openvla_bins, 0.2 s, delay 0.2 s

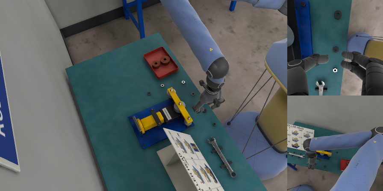R 326 65 1244, 8 51 86, 91 -39 14, 33, tips 0 -28 159, 15 26 160, -15 27 161. Base. Camera 1182, -8 -51 -86

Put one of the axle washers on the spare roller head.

128 128 128 128 128 128 54 128 128 128 128 128 128 128 128 128 128 128 128
